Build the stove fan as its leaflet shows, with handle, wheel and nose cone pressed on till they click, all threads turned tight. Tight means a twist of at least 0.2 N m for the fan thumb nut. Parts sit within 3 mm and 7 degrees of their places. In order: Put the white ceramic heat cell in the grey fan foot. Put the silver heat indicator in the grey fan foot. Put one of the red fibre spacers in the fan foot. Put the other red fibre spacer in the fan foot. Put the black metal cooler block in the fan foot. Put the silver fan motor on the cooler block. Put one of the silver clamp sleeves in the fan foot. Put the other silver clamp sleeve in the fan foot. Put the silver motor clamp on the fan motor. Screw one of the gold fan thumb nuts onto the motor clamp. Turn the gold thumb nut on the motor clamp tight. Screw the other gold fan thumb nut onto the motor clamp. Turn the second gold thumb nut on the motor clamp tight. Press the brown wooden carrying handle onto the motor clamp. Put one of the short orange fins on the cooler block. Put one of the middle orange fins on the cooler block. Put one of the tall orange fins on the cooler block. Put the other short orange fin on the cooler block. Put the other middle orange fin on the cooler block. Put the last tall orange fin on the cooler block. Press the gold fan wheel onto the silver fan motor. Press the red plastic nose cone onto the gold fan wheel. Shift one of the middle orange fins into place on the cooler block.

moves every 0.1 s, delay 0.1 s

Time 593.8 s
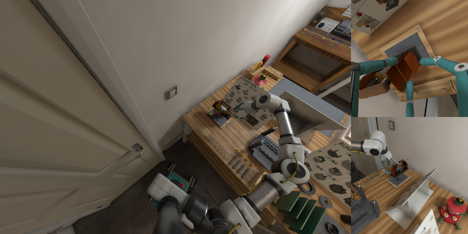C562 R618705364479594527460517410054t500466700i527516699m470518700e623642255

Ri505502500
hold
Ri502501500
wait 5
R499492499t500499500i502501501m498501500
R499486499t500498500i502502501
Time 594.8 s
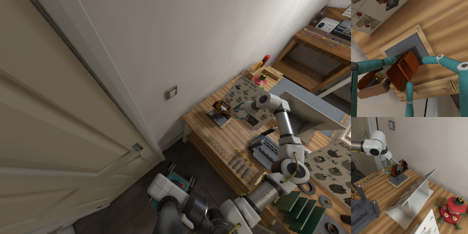C562 R618705364479594527460517410061t500463700i532518699m468519700e623641255

R496482502t500496500i504502500m496502500
R492483506
R488488511
R486493515
R485497516
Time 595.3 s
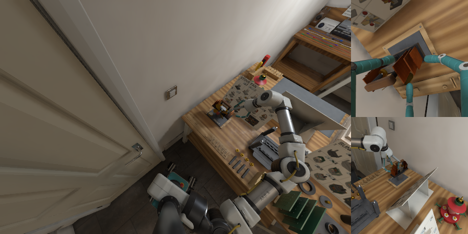C562 R616700366479594527460517410069t500459700i536520700m464521700e621639258

R486499515
R490499510
hold
hold
hold
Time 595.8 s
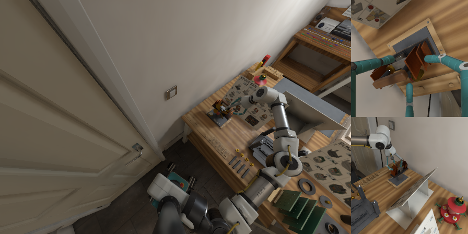C562 R613700371479594527460517410069t500459700i536520700m464521700e618639262

R497499500
R497499501
R496499502
R497499502
R497499502
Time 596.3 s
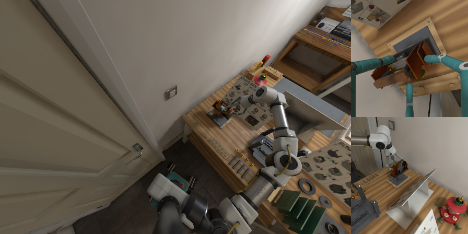C562 R612700372479594527460517410069t500459700i536520700m464521700e617639263

R497499501
hold
R497499500
hold
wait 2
R498499500
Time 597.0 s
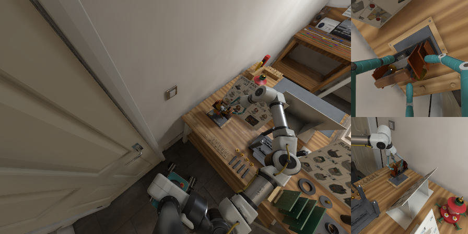C562 R612700372479594527460517410069t500459700i536520700m464521700e617640263

hold
hold
R498498500
R498498501
R497498501
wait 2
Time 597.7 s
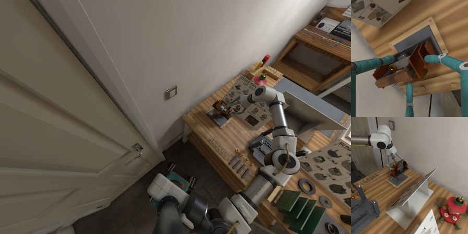C562 R611700373479594527460517410069t500459700i536520700m464521700e616640264

R498499500
hold
hold
R498499500
hold
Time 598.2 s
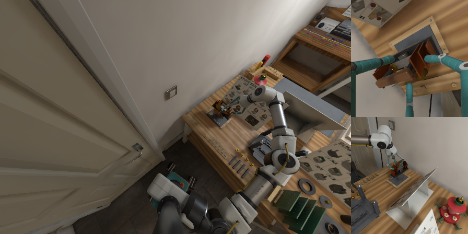C562 R611700373479594527460517410069t500459700i536520700m464521700e616640264

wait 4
R499499499
hold
R499499498
hold
R499498498
hold
R499498498
